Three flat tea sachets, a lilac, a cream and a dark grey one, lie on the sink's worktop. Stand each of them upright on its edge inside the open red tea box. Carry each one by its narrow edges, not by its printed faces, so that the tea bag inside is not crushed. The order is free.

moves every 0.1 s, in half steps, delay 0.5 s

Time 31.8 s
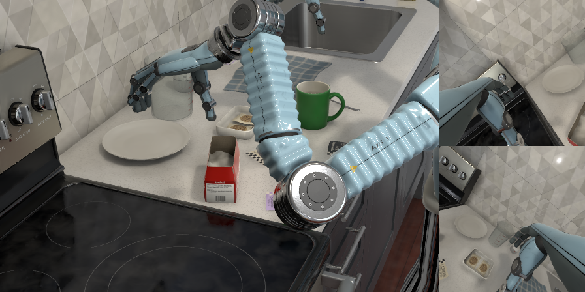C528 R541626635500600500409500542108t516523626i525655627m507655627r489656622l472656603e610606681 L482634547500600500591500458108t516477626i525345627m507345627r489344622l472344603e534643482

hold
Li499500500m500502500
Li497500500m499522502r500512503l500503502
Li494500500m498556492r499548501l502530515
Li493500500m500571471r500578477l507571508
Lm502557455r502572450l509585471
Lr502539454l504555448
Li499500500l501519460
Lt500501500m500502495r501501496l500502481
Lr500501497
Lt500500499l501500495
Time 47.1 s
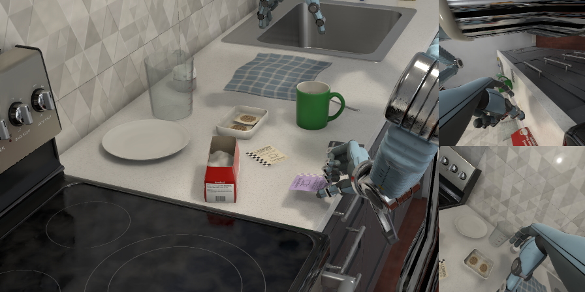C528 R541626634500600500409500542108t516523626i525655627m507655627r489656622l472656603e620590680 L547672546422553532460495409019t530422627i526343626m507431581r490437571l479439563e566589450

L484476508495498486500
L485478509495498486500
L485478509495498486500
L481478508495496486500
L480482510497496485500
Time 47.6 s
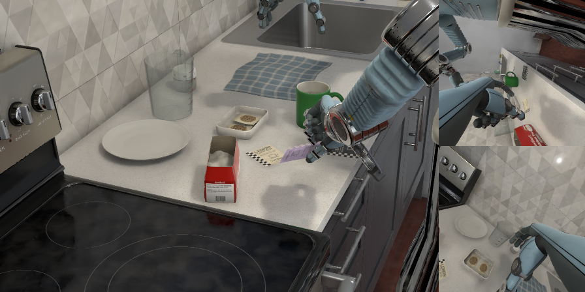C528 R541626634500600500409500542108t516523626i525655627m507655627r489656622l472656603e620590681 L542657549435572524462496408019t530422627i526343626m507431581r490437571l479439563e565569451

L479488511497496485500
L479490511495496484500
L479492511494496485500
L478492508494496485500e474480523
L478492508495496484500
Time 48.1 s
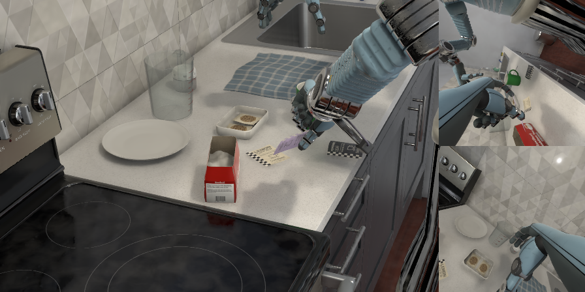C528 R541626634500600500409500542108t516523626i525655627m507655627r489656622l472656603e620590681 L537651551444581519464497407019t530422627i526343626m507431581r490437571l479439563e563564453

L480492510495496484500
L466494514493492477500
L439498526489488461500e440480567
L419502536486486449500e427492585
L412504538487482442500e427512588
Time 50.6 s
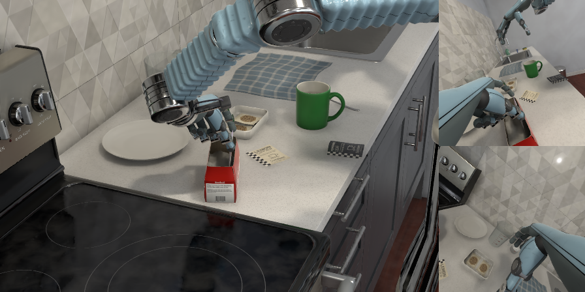C528 R541626635500600500409500542108t516523626i525655627m507655627r489656622l472656603e620590681 L502664567533594497488501401019t530422627i526343626m507431581r490437571l479439563e525574501

L500512500t498497499
L500504500t498498499
hold
Lt500498500
L500500500t501498500
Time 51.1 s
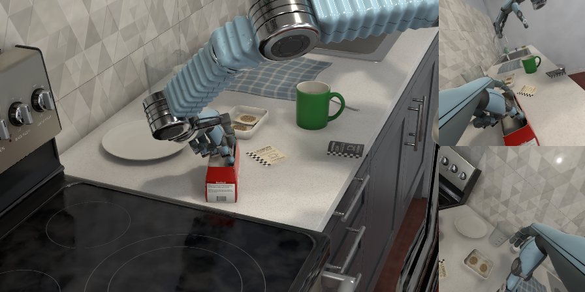C528 R541626635500600500409500542108t516523626i525655627m507655627r489656622l472656603e620590681 L502672567533594496487501401018t531422627i526343626m507431581r490437571l479439563e525581503

Lt502502500i501496498
Lt502503501i500495498
Lt502503501
Lt500503500
Lt499503501
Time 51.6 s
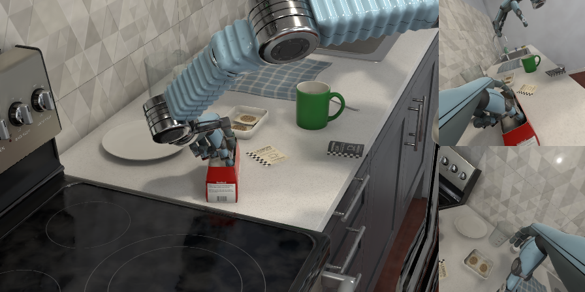C528 R541626635500600500409500542108t516523626i525655627m507655627r489656622l472656603e620590681 L502673567533594497487501401019t528423627i526343627m507431581r490437571l479439563e525582503

Lt499502500i499500500
Lt499503500
Lt499503500
Lt500503500
Lt500502500
hold
Lt500501501
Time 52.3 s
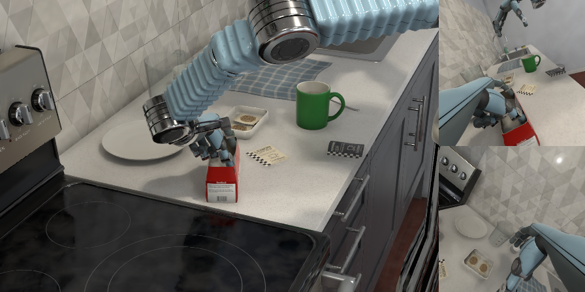C528 R541626635500600500409500542108t516523626i525655627m507655627r489656622l472656603e620590680 L502673567533594497488501401028t530429628i526339625m507431581r490437571l479439563e525582503

hold
L500496500t500501501
L501482498t500499500
L503462500
L508442503500502503500t500498499
Re502500501 L517432511501506506500t500499500e506436489
L539436525501516511500t500501500
L559448538502524514500
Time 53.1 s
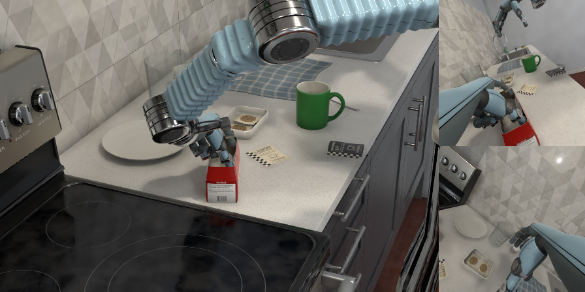C528 R541626635500600500409500542108t516523626i525655627m507655627r489656622l472656603e620590680 L502673567533594497488501401032t529433629i525339625m507431581r490437571l479439563e525582503

L562464538502524514500t499500500
L551474532503520512500t500501500
L529486518502512507500t500501500
Lt500501500
hold
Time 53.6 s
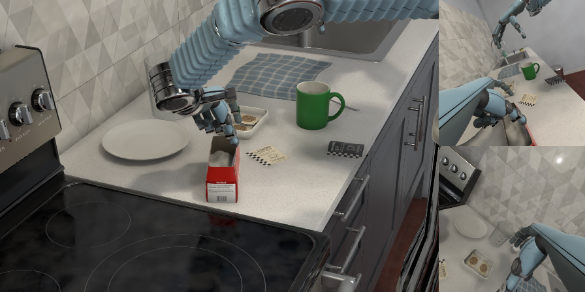C528 R541626634500600500409500542108t516523626i525655627m507655627r489656622l472656603e620590681 L506658569528596495482501402030t529431629i525339625m507431581r490437571l479439563e526568500

hold
L523504513504500508500t491518500i491523503
L549510525506498515500t487527499i492523503
L571514535507498523500t489523498i494516501
L585518543509498530500
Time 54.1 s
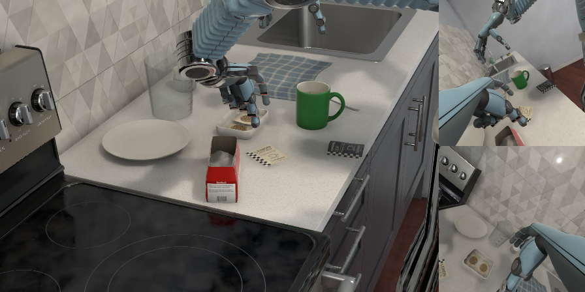C528 R541626635500600500409500542108t516523626i525655627m507655627r489656622l472656603e620590681 L516652576518598493468499405032t529433629i525339625m507431581r490437571l479439563e527561501

L596520549511498534500i499501500
L601522553513498535500
L604524553513498535500
L605528554513498535500
L602534554513498535500
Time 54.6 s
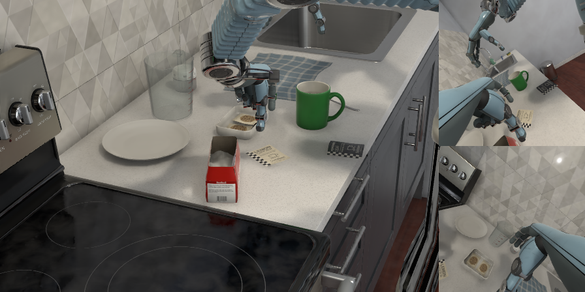C528 R541626635500600500409500542108t516523626i525655627m507655627r489656622l472656603e620590680 L525655581508600497469500405044t517457628i517361627m507431581r490437571l479439563e528560498

L596542552510498533500e485606597
L584552545509498527500e498612597
L570560537507500521500e513612581
L552556525505500514500e520592556
L532544515504500508500e518564532
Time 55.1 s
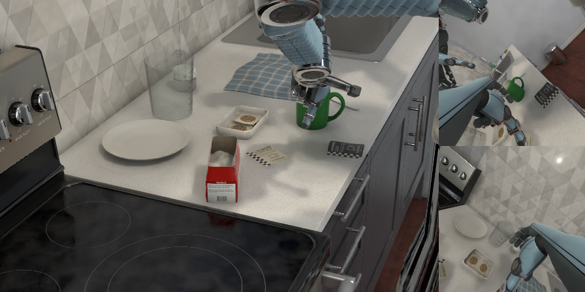C528 R541626634500600500409500542108t516523626i525655627m507655627r489656622l472656603e620590680 L550661596475596507471499404047t516460628i516362627m507431581r490437571l479439563e525570504

L517524508
hold
hold
hold
L495522496t500489500i500512500
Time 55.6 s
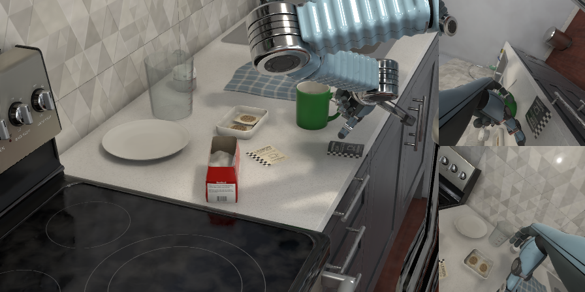C528 R541626635500600500409500542108t516523626i525655627m507655627r489656622l472656603e620590680 L570674607453588512473499404047t516460628i516362627m507431581r490437571l479439563e525597526

L492544497
L494546498t500496500i500501500
L498536499t500497500i500503500m500501498r500500498l501500498e508522499
L500522497t500497500m500501500r500499500l501500500e506512502
Lt500497500i501504500m500501499r500500499l501500499
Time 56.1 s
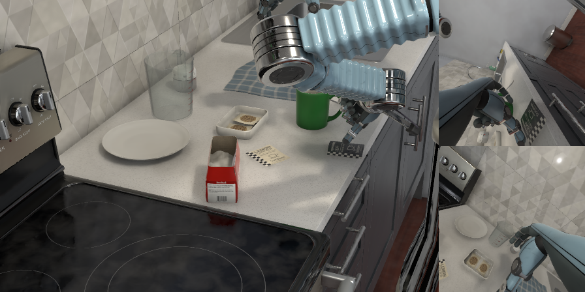C528 R541626635500600500409500542108t516523626i525655627m507655627r489656622l472656603e620590680 L571678608452587514473500404047t516460628i516362627m507431581r490437571l479439563e527602528

Lt500497500i501503500m500501496r500500497l501500498
Lr500500496l501500497
Li500503500m500501496r500500496l501500497
Lt499498500i500503500m501501496l500500497
Li500503500r499499497
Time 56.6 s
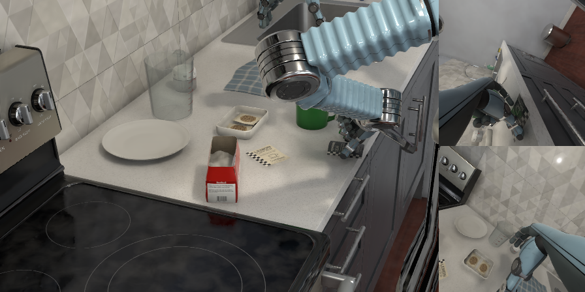C528 R541626635500600500409500542108t516523626i525655627m507655627r489656622l472656603e620590680 L570687608452587514473500404032t517450628i516372627m507431581r491437571l479439562e529608526

Lt499498500m501501496
L497500488500502500500r500499499l501500500
L496500472500506500500r500500501
L496500456500510500500m500501498r500500502l501500501
L495500448500512500500l501500502
L495500445500514500500m500501499r500500502l501500502e494474452
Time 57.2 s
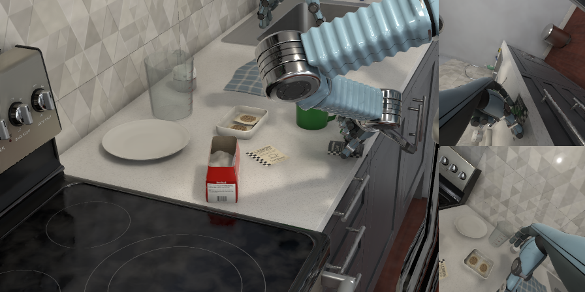C528 R541626635500600500409500542108t516523626i525655627m507655627r489656622l472656603e620590681 L570687607452587514473500404029t517448628i516375627m507431579r491437565l479439557e529608526

L495502448500514500500m500501500l501500502e496474456
L496502459499510502500i500501501r500500502e498482460
L498500470497506500500l501500501
L499500484m501501500
Ll501500501
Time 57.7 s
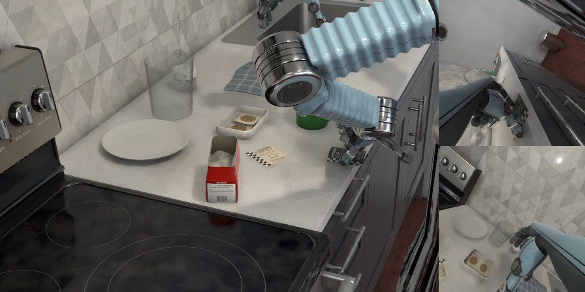C528 R541626634500600500409500542108t516523626i525655627m507655627r489656622l472656603e620590681 L569687598453587518465501406028t517447628i516375627m507431579r491437567l479439559e528605517

L500502500500500500500
hold
Lr499500501
Lt499500500i501500500
L500500500t499503500i500497500m500501500r500500501
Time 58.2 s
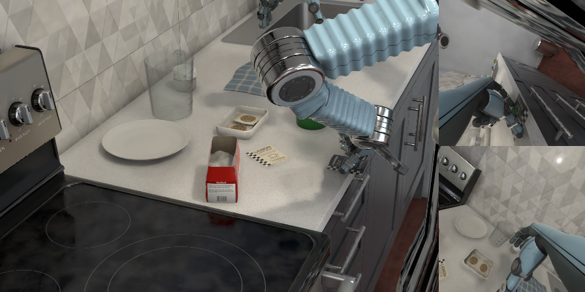C528 R541626635500600500409500542108t516523626i525655627m507655627r489656622l472656603e620590681 L569687590454587521459500409028t517447628i516375628m507431580r491437569l480439561e527601508

L500496500t499510500i500490500m500500501r500500501l501500501
L500480500t499513499i500486500m500500501r500500501
L500468497502500504500t500511499r500500501
L505472491509500517500t500506499
L511484483514502531500e511528486
L513494477518502539500e521550476
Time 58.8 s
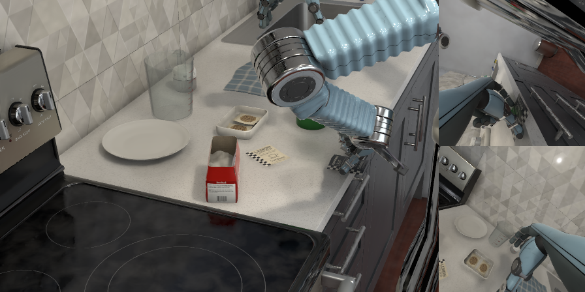C528 R541626635500600500409500542108t516523626i525655627m507655627r489656622l472656603e620590681 L569687590454587521458500409031t517449628i516373628m507431580r491437570l479439561e527601507

L516498477520500543500e537570455
L513500477520500543500e542570452
L510502477519500540500e543560455
L509502482515500532500e540548458
L507500488512500524500e531532471
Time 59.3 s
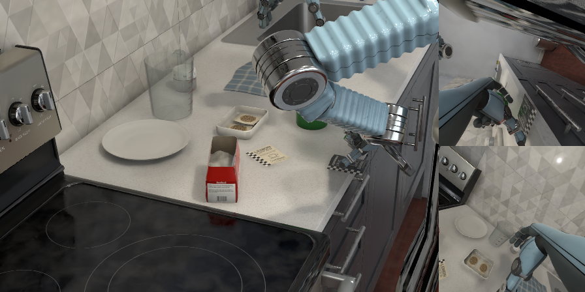C528 R541626635500600500409500542108t516523626i525655627m507655627r489656622l472656603e620590680 L569681587442576527458500409048t516461627i516361628m507431581r491437571l480440562e528601505

L503502492506500515500
hold
L500500500
hold
Lt510492501i506492500
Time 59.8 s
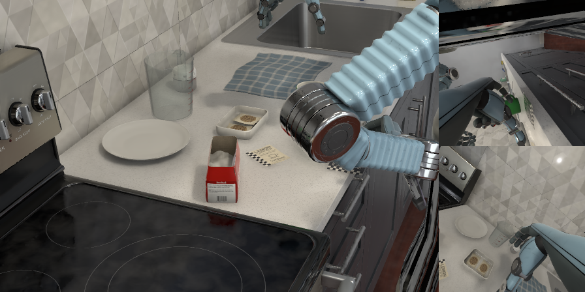C528 R541626634500600500409500542108t516523626i525655627m507655627r489656622l472656603e620590680 L571679582420546538458500409048t516461627i516361628m507431581r491437571l480440562e538617493

Lt510489501i506487497
Lt509484502i507487497
Li505490497
Lt502491501i503494499
Lt501491500i501495499
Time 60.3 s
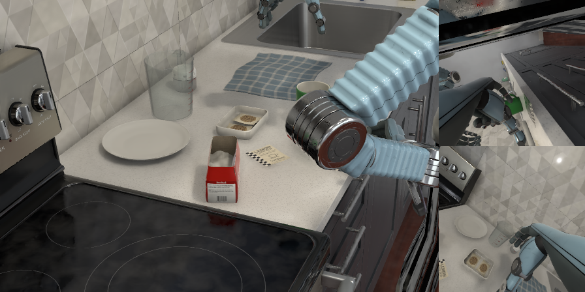C528 R541626635500600500409500542108t516523626i525655627m507655627r489656622l472656603e620590680 L571679582418542538458500409048t517461627i516360628m507431581r491437571l480440562e540619492

Lt501492500i500496500
Lt501493499i500496499
Lt500495499i500496499
Lt500497499i500496499
Lt500499500i500496499
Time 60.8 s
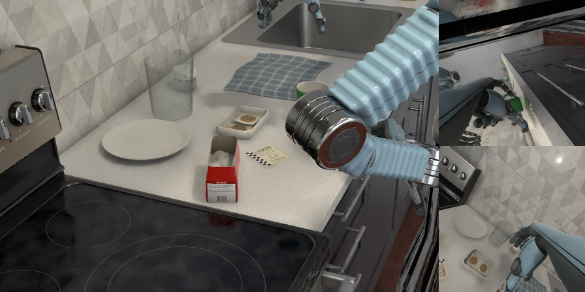C528 R541626635500600500409500542108t516523626i525655627m507655627r489656622l472656603e620590680 L571679582418542538458500409039t528442630i525343624m507431581r491437571l480440562e540619492

Li500497499
hold
Lt500502500
L502508501496500502500
L502516504492498504500
L502524504493498502500t500501500
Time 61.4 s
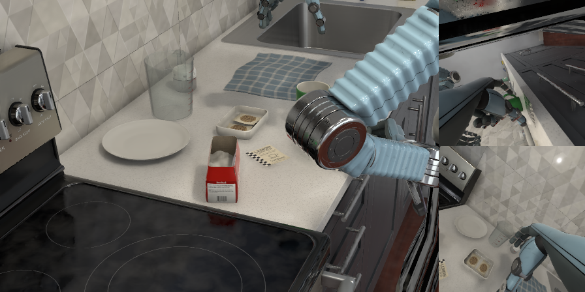C528 R541626635500600500409500542108t516523626i525655627m507655627r489656622l472656603e620590680 L571679582418542538458500409034t529433629i525334623m507431581r491437571l480440562e540619492

L503528502497498500500
L503526500
L503520500t500501500
hold
L500502500
Lt500501500
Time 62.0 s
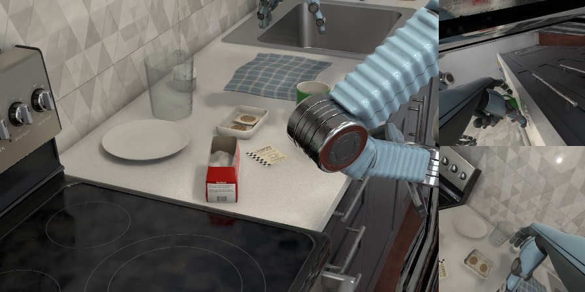C528 R541626635500600500409500542108t516523626i525655627m507655627r489656622l472656603e620590680 L571683582417542536459495409036t529435629i525334622m507431581r491437571l480440562e541621493

hold
Li500505502
Lt500493499i501505502
Li501505502
Lt500493499i500505502
Li500505502
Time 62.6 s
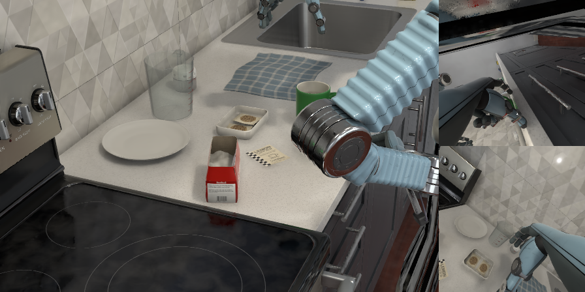C528 R541626635500600500409500542108t516523626i525655627m507655627r489656622l472656603e620590680 L572687582417542535459495409038t528437629i525334622m507431581r491437571l480440562e543624494

Lt501497500i500505502
Li500505502
Lt500497500i499505502
Lt500496499i499505501
Lt500494499i500505502
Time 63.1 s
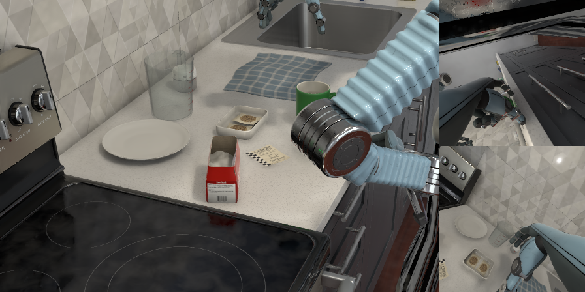C528 R541626635500600500409500542108t516523626i525655627m507655627r489656622l472656603e620590680 L572687582417542535459495409027t529430628i526341625m507431581r491437571l480440562e543624494

Lt500493498
Lt500493498
hold
L500498500t500497499
L492488504
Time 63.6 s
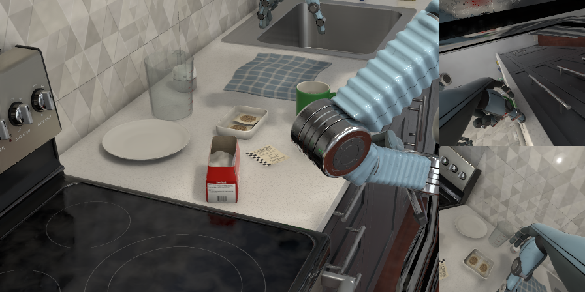C528 R541626635500600500409500542108t516523626i525655627m507655627r489656622l472656603e620590680 L572687582417542535459495409021t529426628i525347627m507431581r491437571l480440562e543624494

L481472508498500499500e479474504
L470448509496504492500e462442501
L463428509492508484500e451406492
L457408507488514476500e445362485
L454396504483518469500e456328478
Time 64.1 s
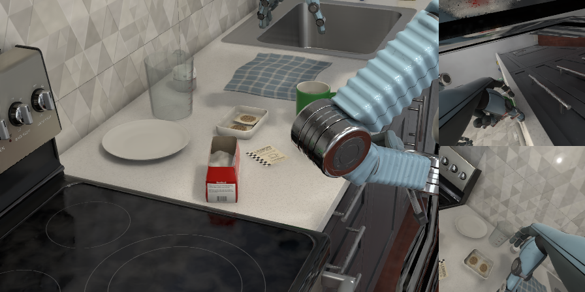C528 R541626635500600500409500542108t516523626i525655627m507655627r489656622l472656603e620590680 L571686582417542535459495409020t529425627i526345627m507431581r491437571l480440562e543624494

L448394502480516464500e476308479
L437400499478510460500e503312477
L423422491476500456500e526352467
L408444484473488454500
L399468477474480452500
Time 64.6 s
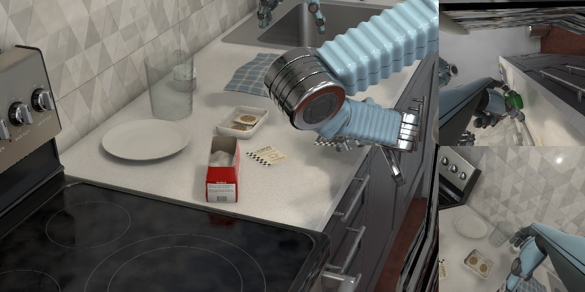C528 R541626635500600500409500542108t516523626i525655627m507655627r489656622l472656603e620590681 L562669585427556538451495413020t529425627i526346627m507431581r491437571l480440562e532603492

L396488475477474454500
L395500472479472456500
L398502471482472455500
L399504470486472453500
L402504470487472455500
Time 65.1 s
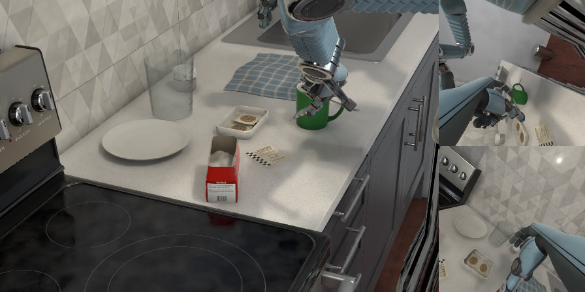C528 R541626634500600500409500542108t516523626i525655627m507655627r489656622l472656603e620590680 L544649582456587523448497414020t529425627i526346627m507431581r491437571l480440562e533560485

L409506470490474457500
L417506473492478461500
L434504477493482469500
L454504484496486479500
L477502490497492490500
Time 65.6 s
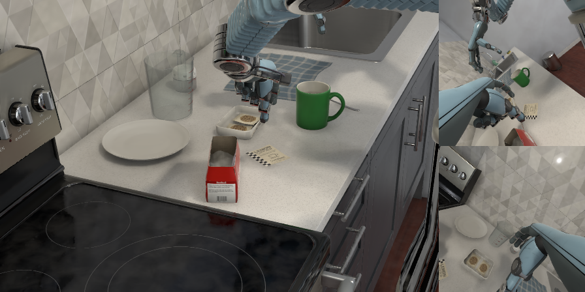C528 R541626635500600500409500542108t516523626i525655627m507655627r489656622l472656603e620590680 L518649573497600501471500404020t529425627i526346627m507431581r491437571l480440562e534559485

hold
L500500500
L500500500
L500502500
L501516498
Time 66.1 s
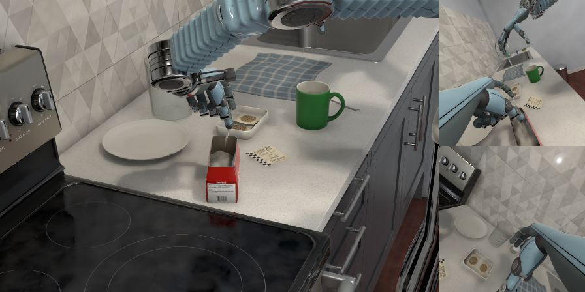C528 R541626635500600500409500542108t516523626i525655627m507655627r489656622l472656603e620590680 L501650567527596497488501401020t529425627i526346627m507431581r491437571l480440562e528566493

L503534500
L502548501
L500558500
L501556498
L503548500
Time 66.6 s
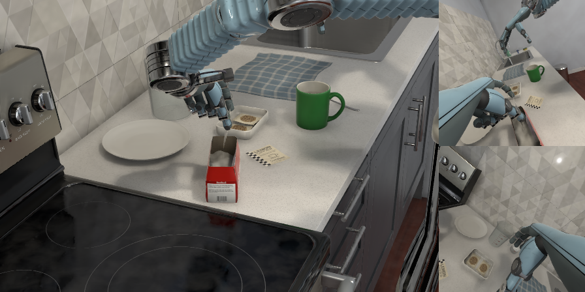C528 R541626635500600500409500542108t516523626i525655627m507655627r489656622l472656603e620590680 L501651567527596497488500401020t529425627i526346627m507431581r491437571l480440562e528566494

L500536500
L500530500
L500524500
L501520498
L500514500
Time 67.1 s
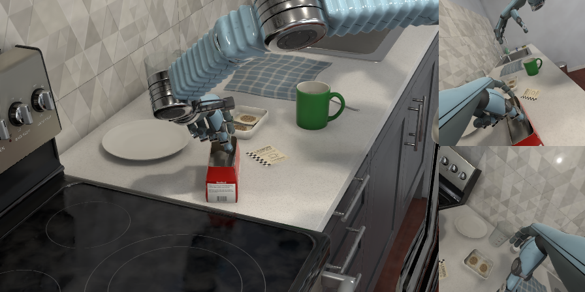C528 R541626635500600500409500542108t516523626i525655627m507655627r489656622l472656603e620590680 L501664567527596497488500401020t529425627i526346627m507431581r491437571l480440562e527575496

L500512500
hold
hold
hold
Lt501503501i500495498
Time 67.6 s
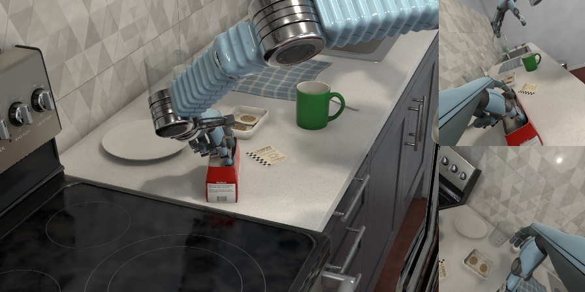C528 R541626635500600500409500542108t516523626i525655627m507655627r489656622l472656603e620590680 L501672567527596497488500401020t529425627i526346627m507431581r491437571l480440562e526581498

hold
Lt502503501
Lt500503501i500497499
hold
hold
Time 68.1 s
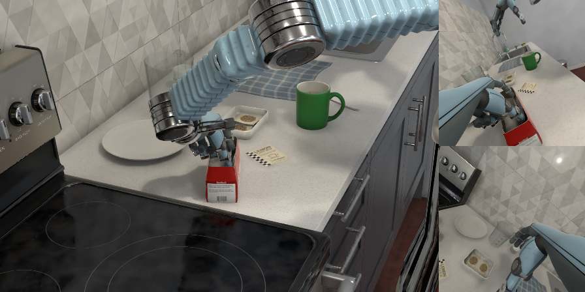C528 R541626635500600500409500542108t516523626i525655627m507655627r489656622l472656603e620590680 L501673567527596497488500401020t529425627i526346627m507431581r491437571l480440562e526583499

Lt499503501i499499500
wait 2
L502484501t500499500
L502464501
L504444505502502501500t500498499
L509434512500506503500t500498499
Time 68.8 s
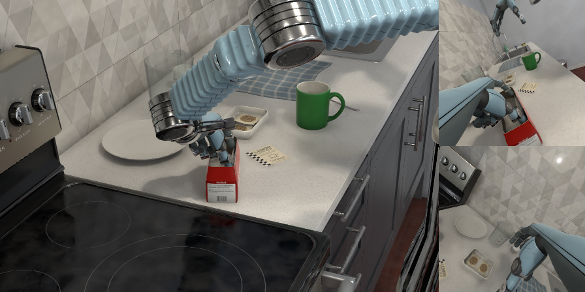C528 R541626635500600500409500542108t516523626i525655627m507655627r489656622l472656603e620590680 L501673567527596497488500401030t530431629i525339625m507431581r491437571l480440562e526582499

L520436533501518508500t499500500
L532446553503530515500t499504501
L534460557502532517500t500504501
L529472548503526512500t500501500
L515486527502516507500
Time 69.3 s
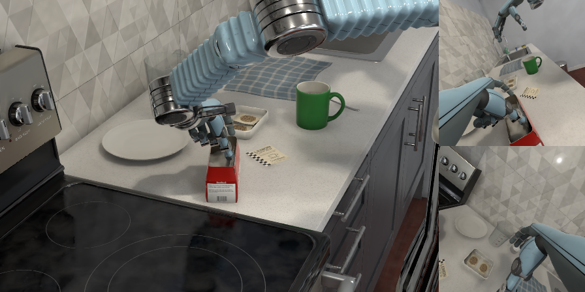C528 R541626634500600500409500542108t516523626i525655627m507655627r489656622l472656603e620590680 L502664568526597497487501401029t529431629i525339625m507431581r491437571l480440562e526577497

hold
L500500500t500501500
L501500498
L504500501502502501500t491519500i491523502
L513506513505510506500t487527499i492522503
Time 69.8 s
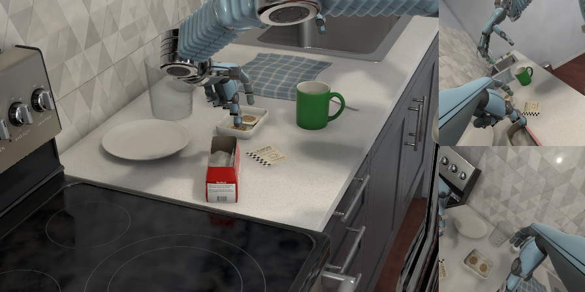C528 R541626635500600500409500542108t516523626i525655627m507655627r489656622l472656603e620590680 L508653580513599494464499407032t529433629i525339625m507431581r491437571l480440562e526568502

L523516526506520512500t489522498i494516501e494508521
L536524538509532517500t495511498e493510532
L546530551514540524500
L553540556519546525500i500501500
L551548555520546523500
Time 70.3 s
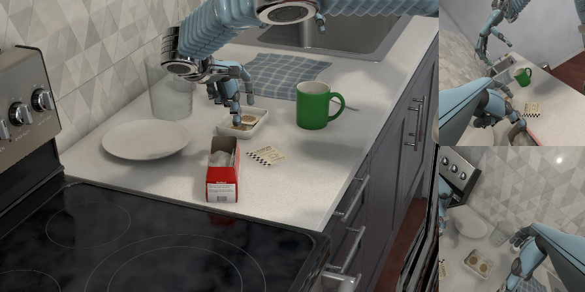C528 R541626635500600500409500542108t516523626i525655627m507655627r489656622l472656603e620590680 L509653581511599495461500408035t524444630i519353627m507431581r491437571l480440562e525567503

L546560548520540520500
L538570542516532515500
L526564528511522509500
L515548514508512503500
L506526505
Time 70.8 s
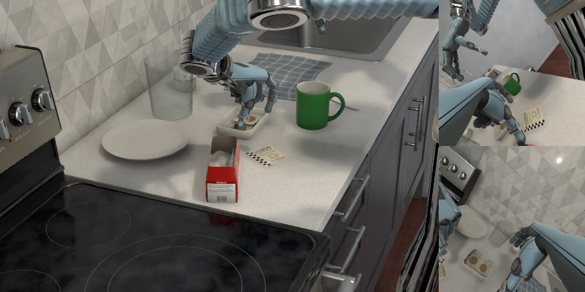C528 R541626635500600500409500542108t516523626i525655627m507655627r489656622l472656603e620590680 L519661594492599507432500427047t516460627i516362627m507431581r491437571l480440562e523573511

L502508501502500501500
hold
hold
L500522500t500494500i500506500
L498544499t500488500i500512500
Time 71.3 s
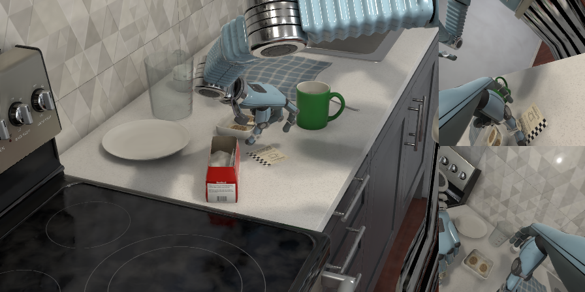C528 R541626635500600500409500542108t516523626i525655627m507655627r489656622l472656603e620590680 L527677602486597521417500444047t516460627i516362627m507431581r491437571l480440562e523588521

L500548500t500495500i500501500
L500536500t500498500i500503500m500501498r500500498l500500499
L501520498t499496500i500505500m500501500r499500500l500500501
Lt499498500i500504500m500501499r499500500l501500500
Lt500497500i501502500m500501497r500500497l501500498
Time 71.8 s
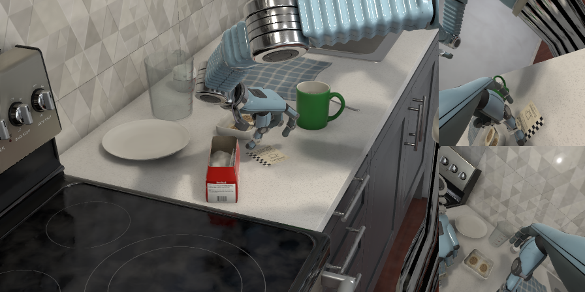C528 R541626635500600500409500542108t516523626i525655627m507655627r489656622l472656603e620590680 L526681603486597521417500444042t516457628i516366627m507431581r491437571l480440562e524590522

Lt500497500i501502500m501501496l501500496
Lm501501496r500500496
Li500503500m500501496r500500497l501500497
Lt499497500m500501496r500499497
L501500498m500501496
